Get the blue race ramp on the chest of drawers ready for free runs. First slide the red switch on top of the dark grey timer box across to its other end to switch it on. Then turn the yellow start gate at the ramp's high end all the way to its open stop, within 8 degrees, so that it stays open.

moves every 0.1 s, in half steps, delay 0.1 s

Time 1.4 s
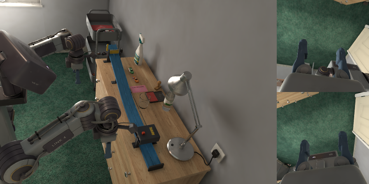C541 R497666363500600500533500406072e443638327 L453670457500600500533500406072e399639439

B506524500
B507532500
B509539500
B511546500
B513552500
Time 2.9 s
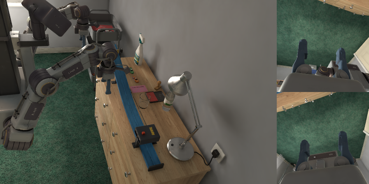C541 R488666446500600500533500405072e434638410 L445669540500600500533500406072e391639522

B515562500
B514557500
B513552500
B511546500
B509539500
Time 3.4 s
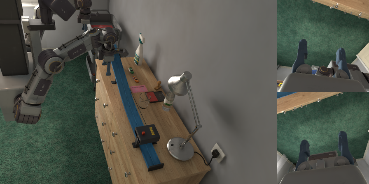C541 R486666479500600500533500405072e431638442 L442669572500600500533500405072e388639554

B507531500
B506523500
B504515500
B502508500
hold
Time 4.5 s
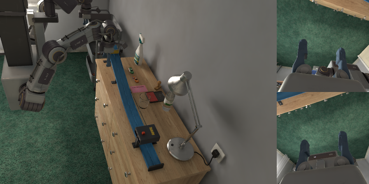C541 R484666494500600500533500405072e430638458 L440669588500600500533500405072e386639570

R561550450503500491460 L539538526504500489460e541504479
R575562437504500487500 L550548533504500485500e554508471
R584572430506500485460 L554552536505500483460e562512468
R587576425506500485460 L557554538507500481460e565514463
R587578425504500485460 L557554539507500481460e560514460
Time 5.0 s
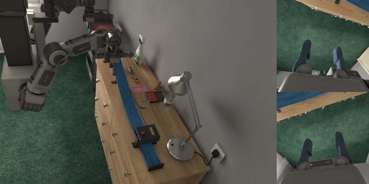C541 R495676485506600502533500405050e433638453 L448677593507600502533500406050e394640567

R587580425504500485460 L557554541507500481460e553514461
R587580425503500483467 L555554542507500481467e544512469
R588582427505500483500 L554556544509500480500e537514476
R586584428505500483500 L554558544509500480500e534520486
R586584430505500483500 L552560544509500480500
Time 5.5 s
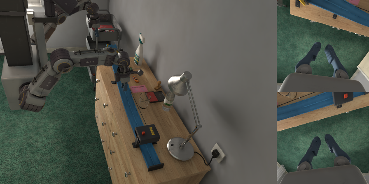C541 R513692470516599506533500406006e441641445 L459688601519598506533499405006e405643561

R584586430504500485500 L549562543507500483500
R582588430504500485500 L548562545507498483500
R580592432505500483500 L546564545507498483500
R580594432505500483500 L544564546507498481500
R577598435505500483500 L540566544507500481500
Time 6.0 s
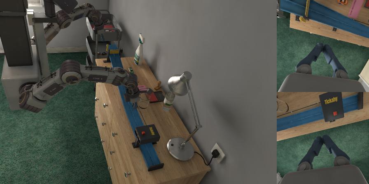C541 R530710456525596509533500406000e453649439 L469701610531595511533500406000e412649562

R575600437503500483500 L538568545507500481500
R571604440505500483500 L534568547507500481500
R566606443505500483500 L530568546507500483500
R553594453504500487500 L523558541506500485500
R539576465502500489500 L515548532504498487500
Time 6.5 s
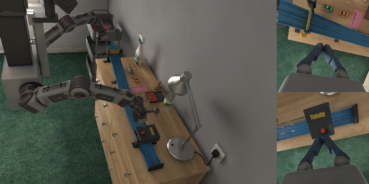C541 R545730444535593513533500406000e464664432 L476714619542589515533500406000e417657566

R525548480 L507530521
hold
L501506504502500498500
hold
hold
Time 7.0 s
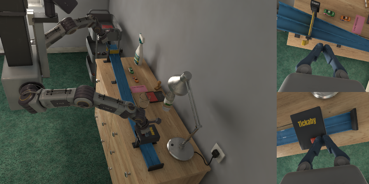C541 R550740440539591514533500406000e467673430 L478721623547587517533500406000e418661568

hold
R503518504502500498500
R503534508
R503544508
R501538508
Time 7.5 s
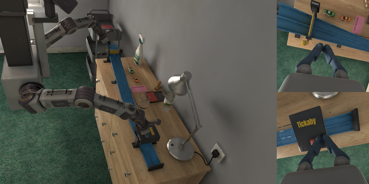C541 R551743440540590514533500406000e468674430 L478721623547586517533500406000e418661568

R498524511
R494512515
R491506522
R492502526
R490500528
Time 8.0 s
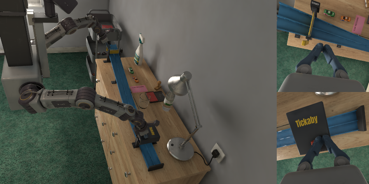C541 R550747443540590514533500406000e468676431 L478721623547586517533500406000e418661568

R491500530
R492500528
R493500521
hold
L500498502
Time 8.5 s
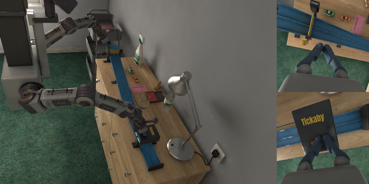C541 R549747446541590514533500406000e468675433 L479721623547586517533500406000e418661568

hold
hold
R500486502 L500508522
R501470492 L498516541
R496440486 L494516552
R484414478500500500540 L492510550500500500500
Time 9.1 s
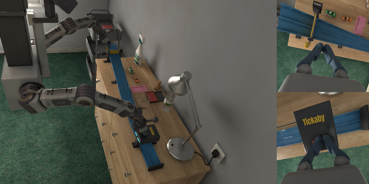C541 R549745446540590514533500406000e468674433 L478722627547587517533500406000e418662570

R465398471500500500540 L489506544
R445394470500500500540 L485506547
R431404475500500502540 L484510551
R429420477500500502540 L484516549
R447450482500500502540 L483522547
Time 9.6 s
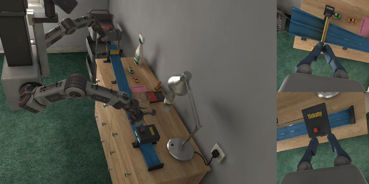C541 R540725441541590514533500406027e459657428 L476724635547587516533500406000e414667580

R470476491500500502540 L485528545
R488492498 L486532539
L489534530
L489534522
L492530515
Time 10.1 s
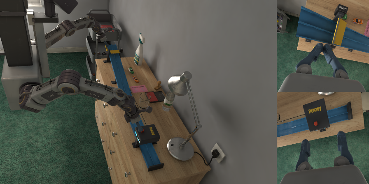C541 R535720439540590515533501406071e453650426 L474729642548586516533500406000e411674587

hold
L495514505
hold
L496510503
hold
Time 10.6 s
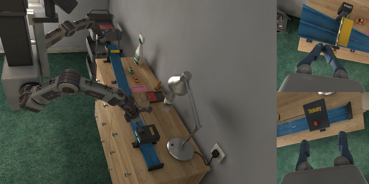C541 R535720439540590515533500406071e453650426 L473731643548586517533500406000e411676588

hold
L496496503
L494480503500500502540
L488448500500500502540
L481416493500500500540
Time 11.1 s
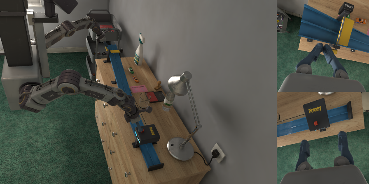C541 R535721439540590515533501406071e453651426 L473730644547587517533500406002e410676588

L463398486500500500540
L444394479500500500540
L431404475500500500540
L429420475500500500540
L446448480498500500532e487452468
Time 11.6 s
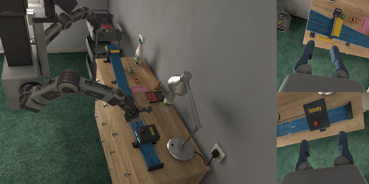C541 R535720439540590515533501406071e453650426 L464710641547586517533500406044e407661583

L470472489
hold
hold
hold
hold
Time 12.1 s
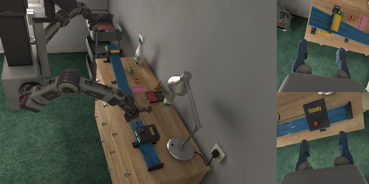C541 R535720439540590515533501406071e453650426 L458705639547587516533500406072e405655579

hold
hold
hold
hold
hold
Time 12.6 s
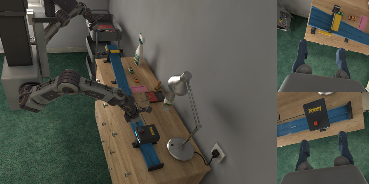C541 R535720439540590515533501406071e453650426 L458705639547587516533500406072e405655579

hold
hold
hold
hold
hold
